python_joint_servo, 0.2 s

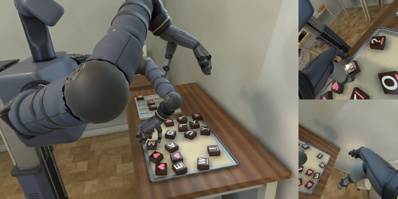R joints 116 42 -76 111 -96 99 -113, 489 -141 408, 0 0 -100, 100 0 0, 96, tips 15 -12 123, 21 106 124, 4 106 125, -13 107 122, -28 104 102. L joints 80 21 -101 95 113 -94 -117, 370 69 41, 0 0 -100, 98 -18 -1, 50, tips 15 -15 125, 24 -79 125, 7 -79 125, -10 -41 65, -22 -40 59. Torso joints 719. Camera 374 -742 601, 1 91 -41, 99 -5 -10
right.servo_j([2.016, 0.733, -1.330, 1.930, -1.674, 1.721, -1.970])
right.gripper.move(0.096)
right.move_thumb(0.015, -0.012, 0.123)
right.move_index(0.021, 0.106, 0.124)
right.move_middle(0.004, 0.106, 0.125)
right.move_ring(-0.013, 0.107, 0.122)
right.move_little(-0.028, 0.104, 0.102)
left.servo_j([1.396, 0.359, -1.758, 1.653, 1.967, -1.633, -2.047])
left.gripper.move(0.050)
left.move_thumb(0.015, -0.015, 0.125)
left.move_index(0.024, -0.079, 0.125)
left.move_middle(0.007, -0.079, 0.125)
left.move_ring(-0.010, -0.041, 0.065)
left.move_little(-0.022, -0.040, 0.059)
torso.move(0.719)

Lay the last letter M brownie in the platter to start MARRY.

left.servo_j([1.376, 0.354, -1.766, 1.639, 1.947, -1.622, -2.057])
left.gripper.move(0.044)
left.move_thumb(0.015, -0.019, 0.125)
left.move_index(0.024, -0.075, 0.125)
left.move_middle(0.007, -0.075, 0.125)
left.move_ring(-0.010, -0.041, 0.066)
left.move_little(-0.022, -0.040, 0.058)
